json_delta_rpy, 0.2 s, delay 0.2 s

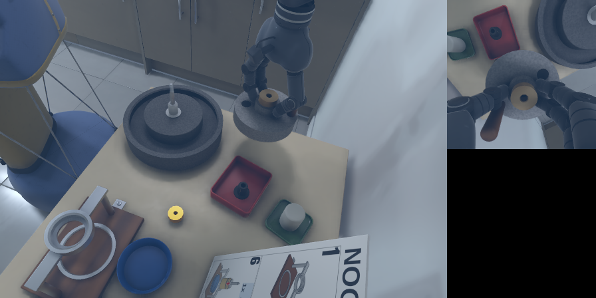R 816 -427 161, 0 0 -100, -57 82 0, 40, tips 0 -31 176, 15 31 178, -15 32 178. Camera 679 -870 577, 7 60 -80, 100 -2 8

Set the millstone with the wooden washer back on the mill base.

{"arm": {"position": {"x": -38.4, "y": 5.6, "z": 21.7}, "grip": 0.16}}
